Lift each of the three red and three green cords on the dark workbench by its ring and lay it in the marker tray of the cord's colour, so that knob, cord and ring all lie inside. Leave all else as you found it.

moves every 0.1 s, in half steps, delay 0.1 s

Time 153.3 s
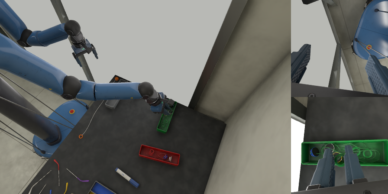C559 R524717354549587498476512404021e416655354 L410702434507600498416505445094e331668447

R497556476
R500550494
R500528500
R499506502
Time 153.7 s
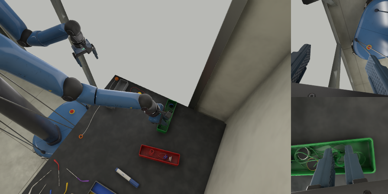C559 R523730347548588496470512405021e419653352 L410702434507600498416505445094e331668447

hold
hold
hold
R500500500
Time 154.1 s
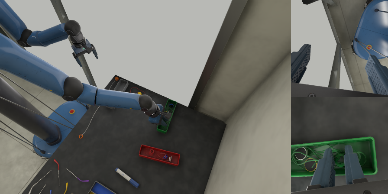C559 R523730347548588496470512405021e419653352 L410702434507600498416505445094e331668447

hold
hold
R500498500501500498500
hold
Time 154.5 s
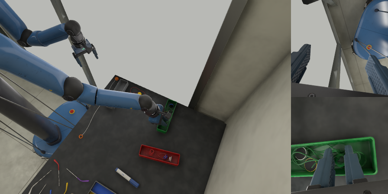C559 R523731347548587496470512405021e419653352 L410702434507600498416505445094e331668447

hold
hold
R500500500500500500514
hold
hold
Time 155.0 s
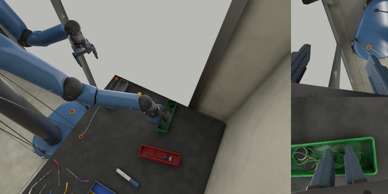C559 R523731347549587496470512405021e419653352 L410702434507600498416505445094e331668447

hold
hold
hold
hold
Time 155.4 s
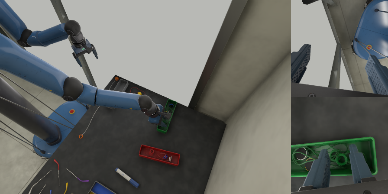C559 R523730347549587496470512405035e419653352 L410702434507600498416505445094e331668447

R500478500
R500450500
R488438511498500499500
R471440525
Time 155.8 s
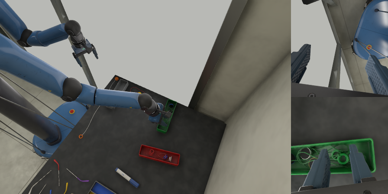C559 R523725347549587496471512405035e417655352 L411702434507600498416505445094e331668447

R451452543498498499500
R435466558496496499500
R426482566497496500500
R422490571497496500500
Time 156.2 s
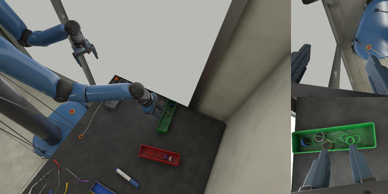C559 R513714356550587495472511405035e404661355 L410702434507600499416505445094e331668447

R422500571497494500500
R422506571496492499500
R422512571494490500500
R424516569494490500500
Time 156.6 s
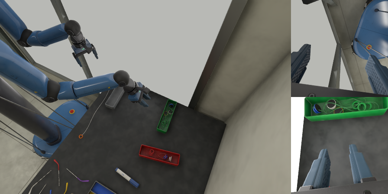C559 R496713372551586495476508403035e388667358 L410702434507600498416505445094e331668447

R426520569494488500500
R429526566493486502500
R442528553493488502500
R458528538494492500500
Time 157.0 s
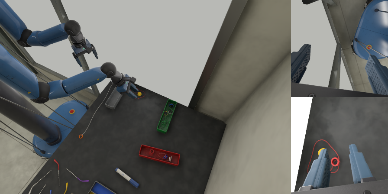C559 R479718387551586495485503401035e376669358 L410702434507600498416505445094e331668447

R476520522497494500500
hold
R499502502
hold
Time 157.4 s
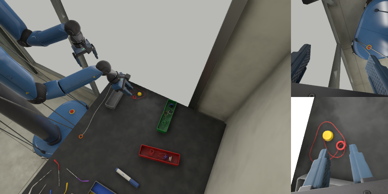C559 R473722392551586495490500401035e373669357 L410702434507600498416505445094e331668447

hold
R511512499500494500500
R528528498500484500500
R534540497500478500500
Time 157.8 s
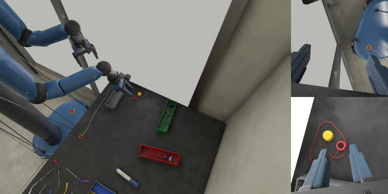C559 R474723392551586496491500400035e374669357 L410702434507600498416505445094e331668447

R530548499500478500500
R518542500500484500500
R508528499
R500516497
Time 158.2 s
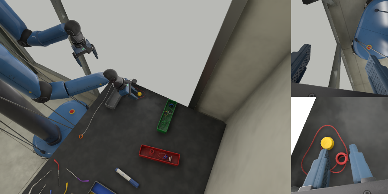C559 R481733392550586503506500400035e379668359 L411702434507600498416505445094e331668447

hold
hold
R500500500500500500478
hold
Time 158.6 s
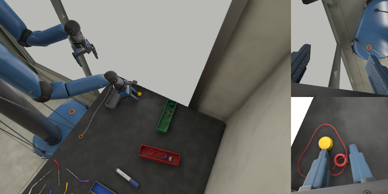C559 R481735392551586504507500400035e379668359 L410702434507600498416505445094e331668447

hold
hold
hold
hold
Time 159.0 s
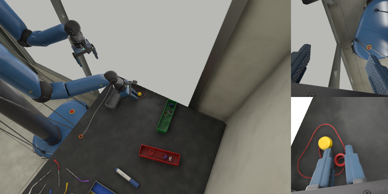C559 R481735391551586503507500400021e379668359 L410702434507600498416505445094e331668447

hold
hold
hold
R500478500
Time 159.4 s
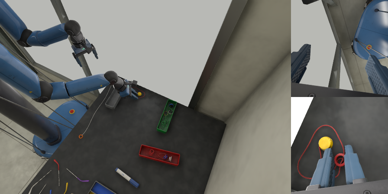C559 R481735392551586504507500400021e379668359 L410702434507600498416505445094e331668447

R500452503500500503500
R503426505
R506404508
R507390511501498498500
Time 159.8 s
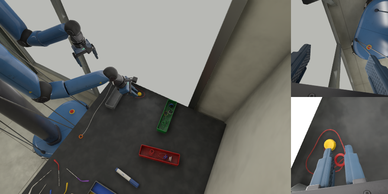C559 R481725392550587504507500400021e379668359 L410702434507600498416505445094e331668447

R508386512
R510386513501496498500
R513384516503496497500
R511384515502496494500
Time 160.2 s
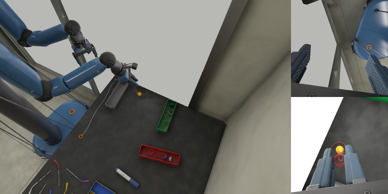C559 R483700395551586506509501400021e382668360 L410702434507600498416505445094e331668447

R511384515502496494500
R510384513504496493500
R508382512505498491500
R507384511505498488500
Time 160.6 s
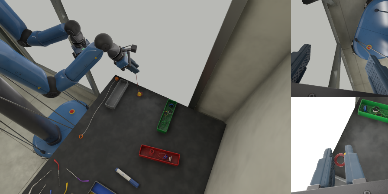C559 R485674398555583509512503401021e390666364 L410702434507600498416505445094e331668447

R506384508506498487500
R506384505509500486500
R505386504510502485500
R502404501510500485500
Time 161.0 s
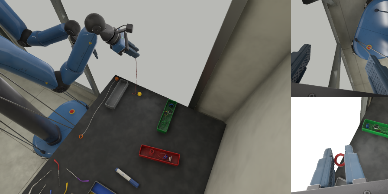C559 R486648399563577514513507401021e400662369 L410702434507600498416505445094e331668447

R503424497509502486500
R509434474510508488500
R516438450510516488500
R522442437512520486500
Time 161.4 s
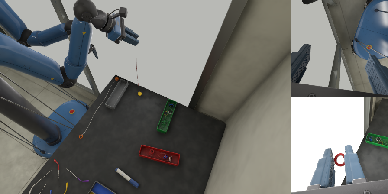C559 R487629397571568518511513402021e408658371 L410702434507600498416505445094e331668447

R524444434512520486500
R523446436510520488500
R519452437510522488500
R520460436511522491500
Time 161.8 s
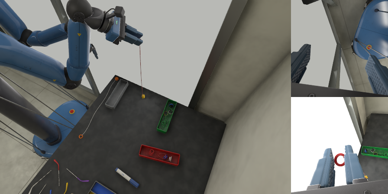C559 R492617383579560512498522402021e414655367 L410702434507600498416505445094e331668447

R521468434509522495500
R525476427508524496500
R528486419508526499500
R529492412507526504500
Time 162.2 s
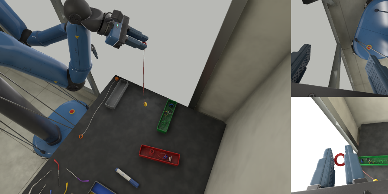C559 R497610368583555502483529406021e420652362 L410702434507600498416505445094e331668447

R532498406506528505500
R531500404506530505500
R531500404508530506500
R529498409508528506500
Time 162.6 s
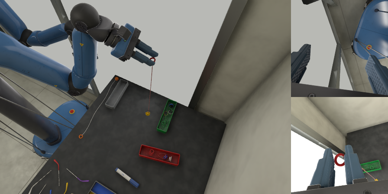C559 R504609348580558488462534414021e426648355 L410702434507600498416505445094e331668447

R527498415508526506500
R525500424505524507500
R522500430505522507500
R520502436508522506500
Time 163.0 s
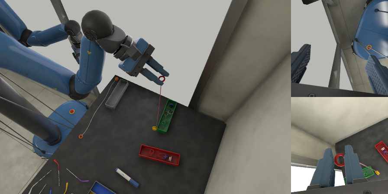C559 R511609329573564476444536425021e431643347 L410702434507600498416505445094e331668447

R520506439506522508500
R520510439504520508500
R520514436504520508500
R520516436502518507500
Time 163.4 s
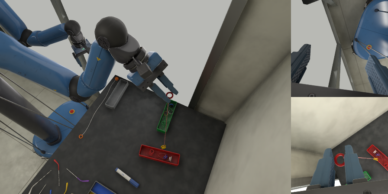C559 R515611314564569467430535437021e435637341 L410702434507600498416505445094e331668447

R518512442500516503500
R510506466
R503500490500502500500
R499498502
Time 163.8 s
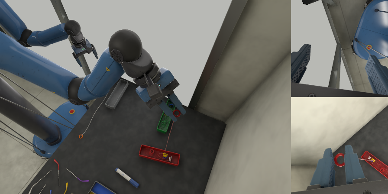C559 R519614303558572461423533446021e437634337 L410702434507600499416505445094e331668447

hold
hold
hold
hold
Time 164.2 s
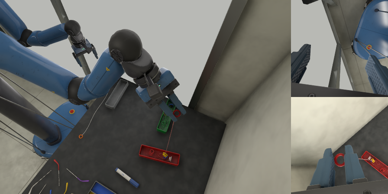C559 R519613303558572461423533446021e437634337 L410702434507600498416505445094e331668447

hold
hold
hold
hold
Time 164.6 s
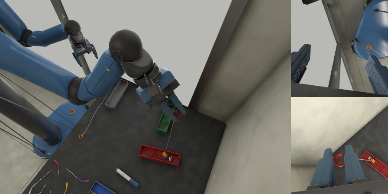C559 R519613303558572462423533446021e437634337 L410702434507600498416505445094e331668447

hold
hold
hold
hold
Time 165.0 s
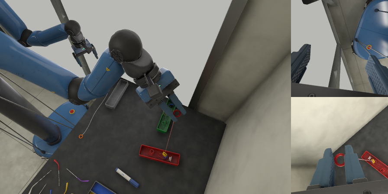C559 R519613303558572462423533446021e437634337 L410702434507600498416505445094e331668447

hold
hold
hold
hold
